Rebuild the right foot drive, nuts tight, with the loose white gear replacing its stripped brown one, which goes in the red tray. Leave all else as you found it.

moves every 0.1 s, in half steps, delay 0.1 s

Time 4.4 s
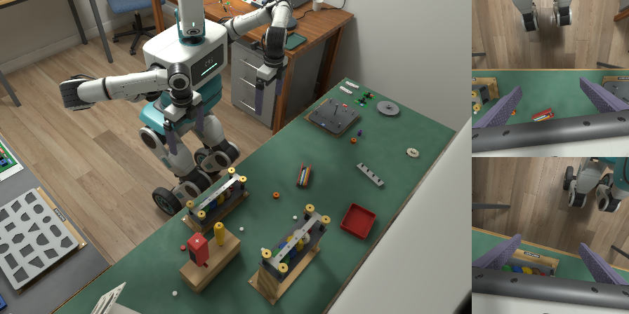C549 R463711456500600500558500581128e389656449 L535704498500600500558500582128e545649571

hold
B502500497
B506500488
B512500476
B518499463
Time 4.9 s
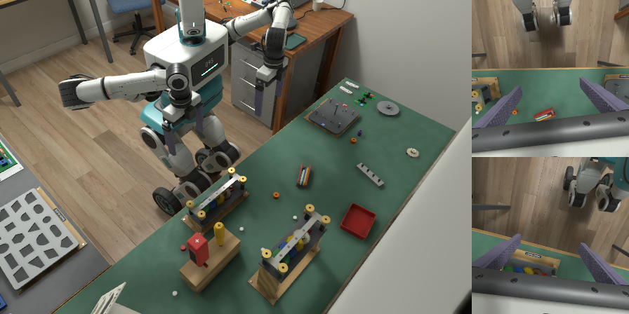C549 R462711455500600500560500580128e388656450 L534704495500600500560500580128e546649569

L500500498 B523499452
R498500498 B527499443
L498500498 B531498436
B534498430
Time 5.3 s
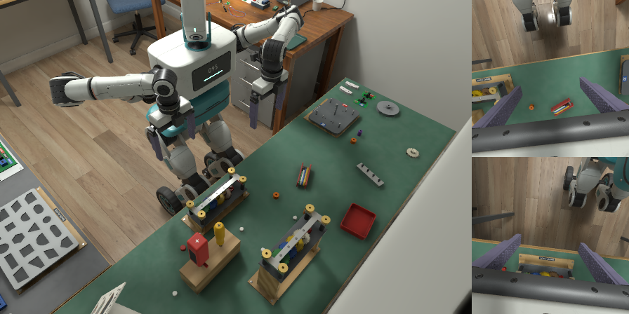C549 R452711447500600500572500570128e380656453 L531704476500600500571500570128e553649550

B536498426
B537497424
B537497424
R498502500 B536497425
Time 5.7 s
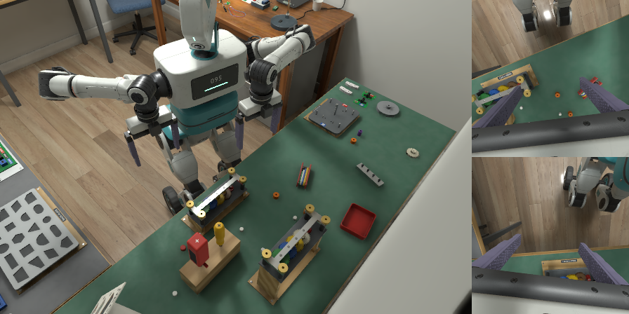C549 R438711438500600500585500552128e368657460 L520704449500600500585500552128e558649516

B534498429
L500500500 B531498435
B527498443
B523499452
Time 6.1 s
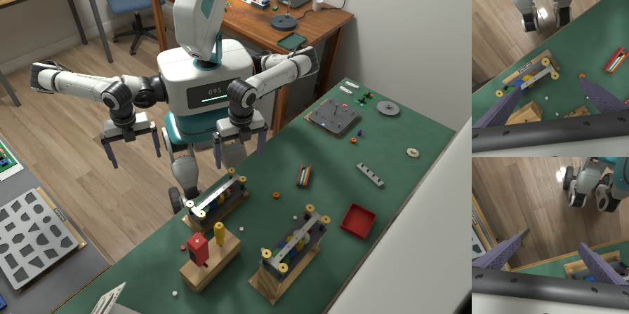C549 R422711433500600500594500533128e359657470 L505704426500600500594500533128e556649484

B518500463
R502498500 L502500502 B512500475
B506500487
R502500500 L502498502
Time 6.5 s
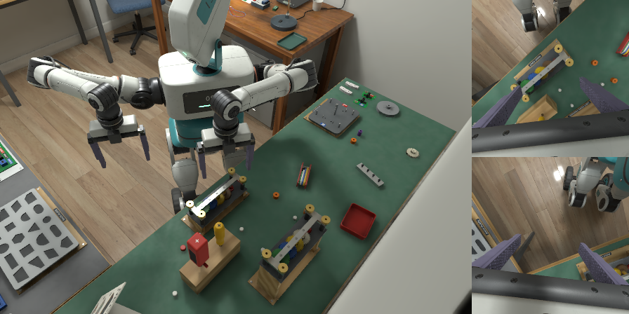C549 R415711432500600500597500523128e355657476 L497704417500600500597500524128e552649466

hold
hold
hold
hold
hold
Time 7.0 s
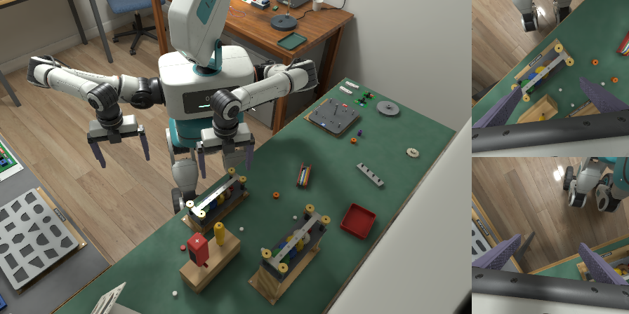C549 R415711432500600500597500523128e355656476 L497704417500600500597500524128e552649465

R504500501502502498500
R511502505503504494500
R517504510504508487500e495506507
R524502513506512483500e491508511
R530500516509516479500e491510511
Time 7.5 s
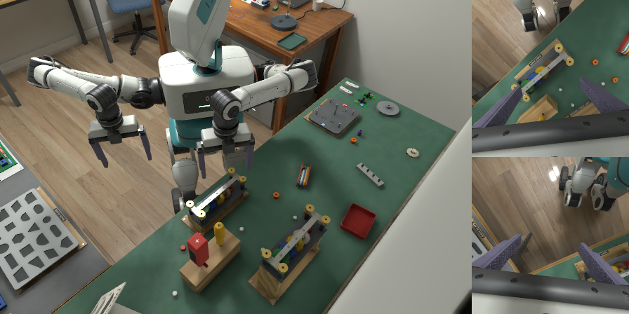C549 R417712433505600502598495520128e354657476 L497704417500600500597500524128e552649465

R539500519513520474500e489512512
R547496520514522470500e488516514
R555488521518526465500e486520514
R561480520521530461500e486524514
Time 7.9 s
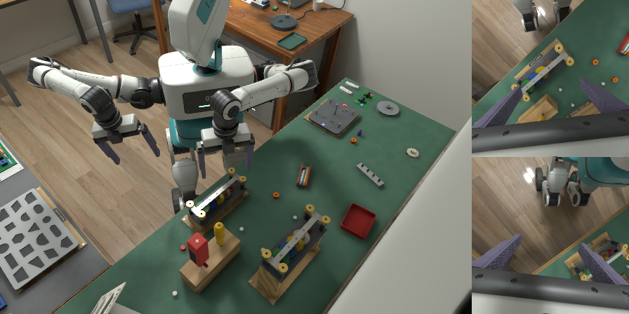C549 R425712437524597508597475505128e352659479 L497704417500600500597500524128e553649465

R567470519526532456500e484524516
R573458516530536452500e484530514
R574444510535538449500e483534512
R571430505541540446500e485538510
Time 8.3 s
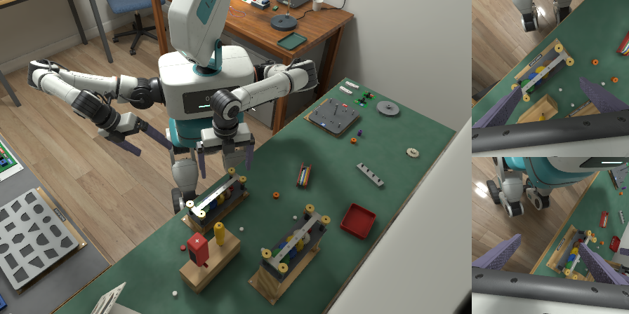C549 R440705441556581515582448475128e349665482 L497704417500600500597500524128e552649465

R566416495549540445500e483540510
R559404486555540442500e487540506
R547394474563538441500e488542502
R533388461571536440500e490546497
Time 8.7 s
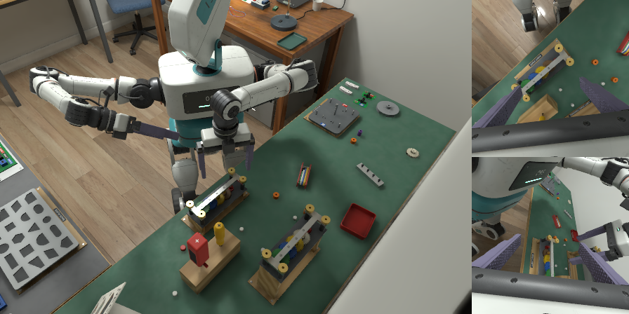C549 R454687441588545516543439433128e346673485 L497704417500600500597500524128e553649465

R519388445579534439500e493546493
R505394431585528440500e492548489
R493406416591524441500e496544484
R485424405597518443500e499542478
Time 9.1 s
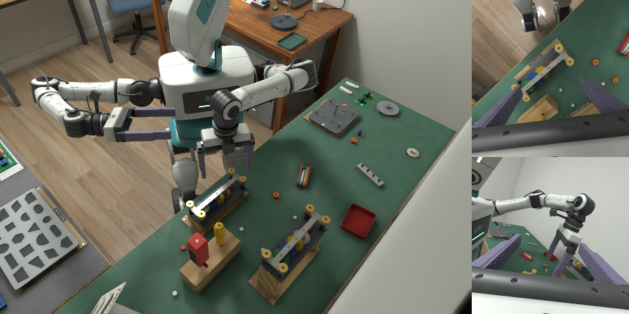C549 R459664429600496503502480402128e344682483 L497704417500600500597500524128e553649465

R482450397603512444500e501538476
R483478389608508447500e504534471
R491508386611502453500e508532467
R503538391613498458500e511526462 Le500498500
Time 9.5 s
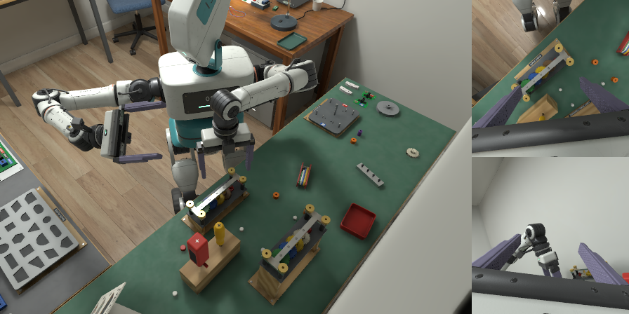C549 R455652407590464476500556417128e344691478 L497704417500600500597500524128e552649465

R519568399618496464500e514520458
R534596407627496467500e518512453 Le500498500
R545616429620496478500e518502451
R551622459608496490500e520494455 Le500500500
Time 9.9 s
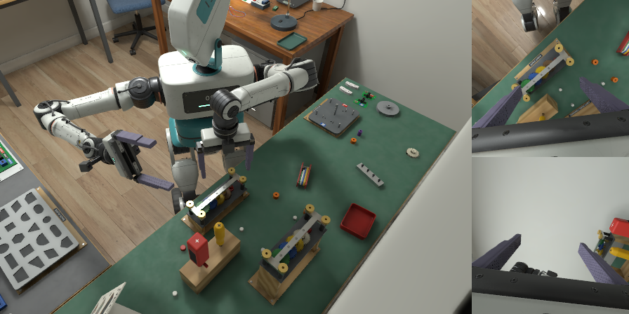C549 R459666386582474448524597489128e347696468 L497704417500600500597500524128e553649465

R550624481601498499500e522486455 Le500502500
R542620500594500508500e522478457 Le498502500
R533612520587502517500e525470460 Le498500502
R519598534576504524500e525464464
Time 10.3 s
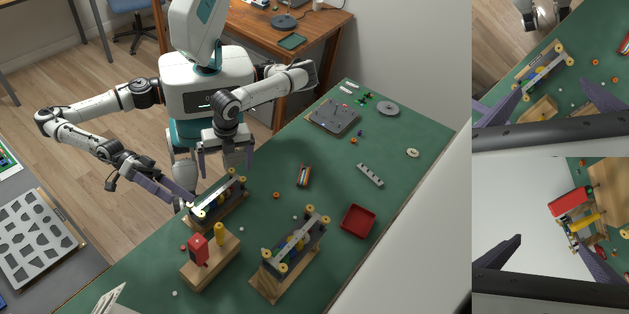C549 R470692381582515445526576560128e352693459 L497704417500600500597500524128e552649465

R502582542567506531500e524460469
R486566544557508535500e527454472
R474550546549508536500e523454479
R464538545541510537500e522456483
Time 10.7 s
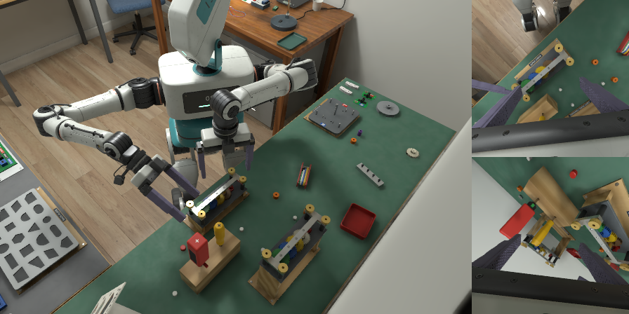C549 R471710389572556460518541590128e357684452 L497704417500600500597500524128e552649466

R454526549535510538500e521452489
R448514547533510538500e519450493
R444504546529510536500e520454495
R444498546525512535500e518454500
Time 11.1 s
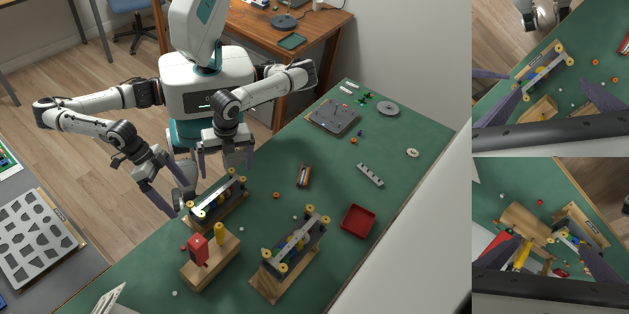C549 R462716399551583475517518597128e362674450 L497704417500600500597500524128e552649466

R442492546523512533500e517456504
R443486542520510532500e515458506
R447482539518510528500e515462506
R450480537516510526500e513466506
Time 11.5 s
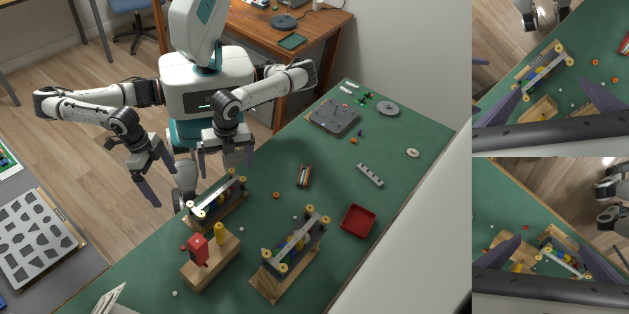C549 R449714409527595487522506597128e365665451 L497704417500600500597500524128e552649466

R454480534513510524500e513470506
R460480530511508521500e511474507
R465480525508506517500e509478507
R473482522508506515500e507482507
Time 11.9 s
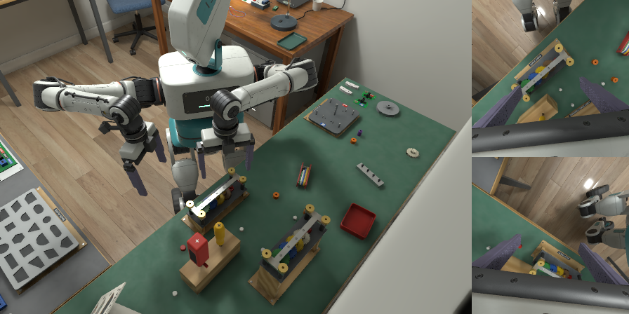C549 R439710417509599496529501596128e367659452 L497704417500600500597500524128e552649466

R480486517506504511500e507486505
R485492512503502508500
R491496507503502504500
R496498503
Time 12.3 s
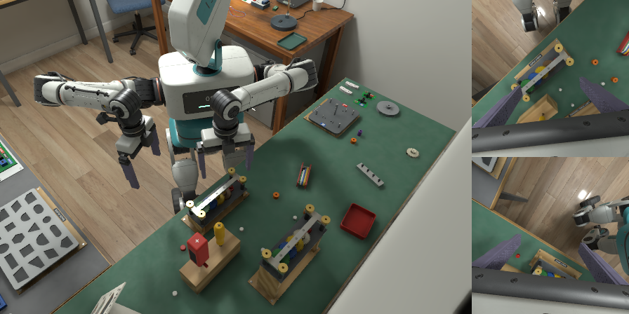C549 R434707420501600499532500595128e368656454 L497704417500600500597500524128e552649466

hold
hold
hold
R511504492498544500460 L502510512500528500460
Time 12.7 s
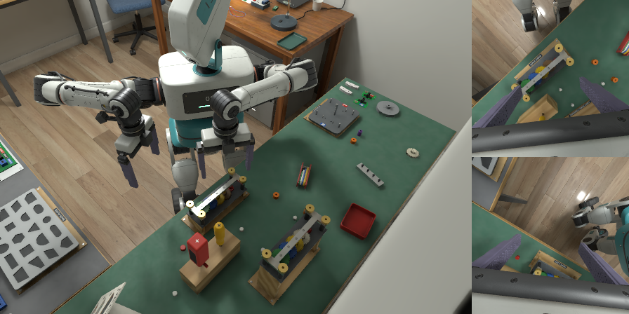C549 R434706421500600500532500595128e368656454 L497704417500600500597500524128e552649466

R524508485498588502460e524474497 L505522526500558500460
R537512477500606502460e537464491 L509534539500568500460
R548516469500608500500e548464485 L511544551500568500500
R561522461500606498460e562466478 L512552561500568500460
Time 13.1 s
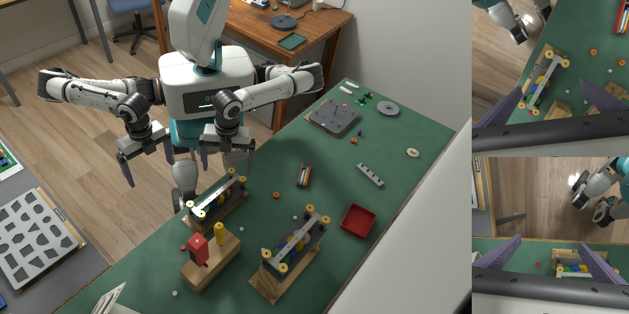C549 R440708417499600500582501558116e373651453 L498709423500600500599500483115e558651466

R573526456498606498460e573466474 L513554563500568500460
R578528453498606498460e578480465 L511554555502568500460
R578528451498606500460e580494461 L508552541502566500460
R576528451500606498460e579504459 L503548524502556500460
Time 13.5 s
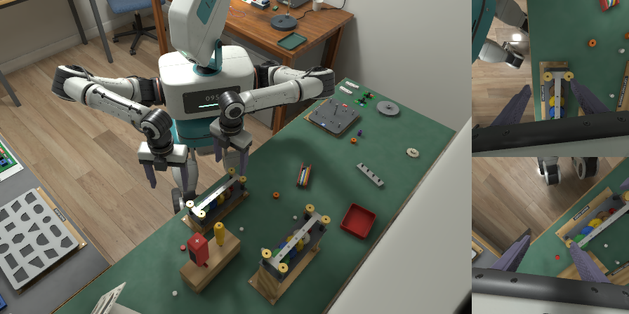C549 R455714408499600500598501482084e389645447 L500721436500600500577500437080e568657466

R574526454498606498465e576508464 L501544510500544500469
R569522458498606498500e568516465 L500536502500524500500
R562522463498606498500e563514473 L502524500
R548528469498608498500e552516481 L500512500
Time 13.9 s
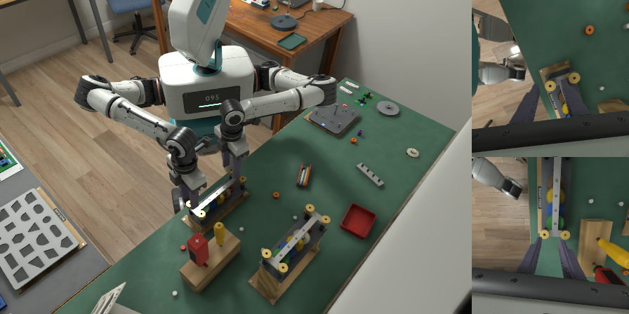C549 R471719398499600500555501417038e406646438 L501730438500600500558500418044e571663465

R535534477498604498500e536516485
R520536487498584498500
R507536495498560498500
R502530500500532498500
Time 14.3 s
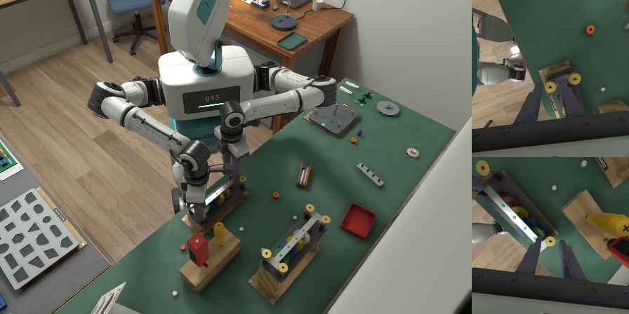C549 R478727394499600500490500401038e415649435 L501731438500600500558500419038e571663464

R500522500500512500500
R498512500500502500500
hold
hold
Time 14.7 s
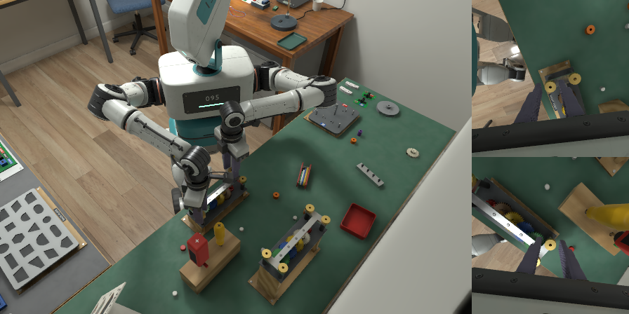C549 R477731394500600500480500402038e416650434 L501731438500600500558500419038e571663464

hold
R502498500500498500462 L502500502500500500462
R502498500500494500500 L502500502500496500500
R502500500500492500500 L502500502500494500500
R500500500500490500500 L502500500500490500500
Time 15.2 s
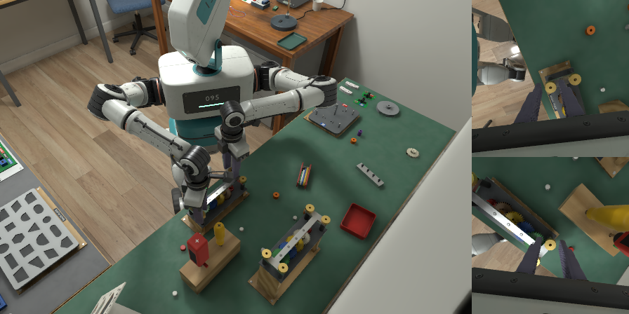C549 R478731394500600500482500402038e415650434 L501731438500600500559500419038e571663464

R500500500500474500500 L500500500500474500500
R500500500500452500500 L500500500502452500500
R500500500500424500500e493512493 L500500500502424500500
R500500500500402500500 L500500500500400500500
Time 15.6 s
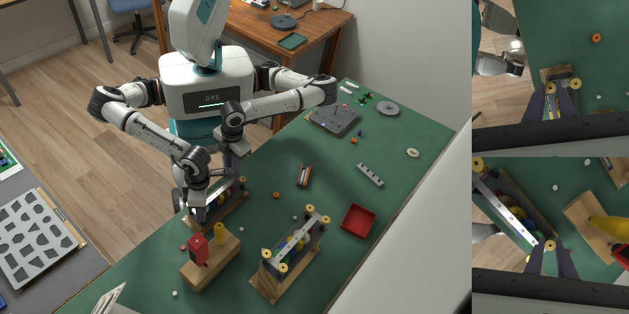C549 R478731394500600500502500400024e415652433 L501731438500600500574500433023e571662465

R500500498500390500500 L500500500500390500500e496472513
R500500498500388500500 L500500500500388500500
R500500498500388500500e493518491 L500500500500388500500e492468515
R500500498500388500500 L500500500500388500500
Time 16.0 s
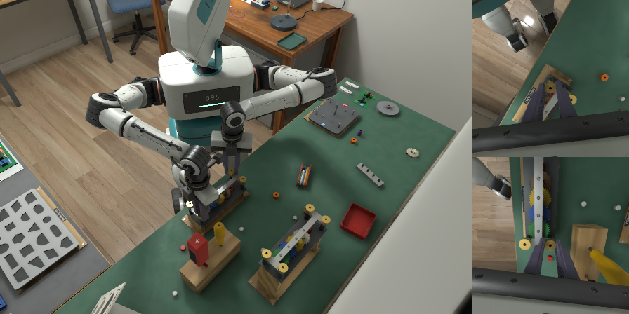C549 R478731394500600500572500431023e412656431 L501731438500600500600500505023e570657467

R500500498500388500500 L500500500500388500500e488468518
R500500498500388500500e497516492 L500500500500388500500
R502500498500388500500 L500500500500388500500
R502500498500388500500 L500500500500388500500
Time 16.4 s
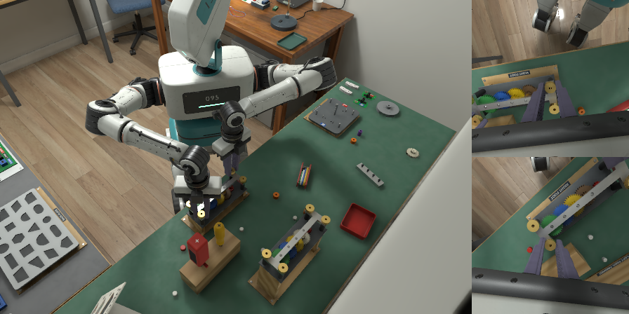C549 R478731394500600500600500508023e411660429 L501731438500600500563500578023e567650471

R502500498500388500500e499516492 L500500500500388500500e479464521
R502500498500388500500 L500500500500388500500
R502500498498388500500 L500500500500388500500
R502500498500388500500e497512494 L500500500500388500500e471464524
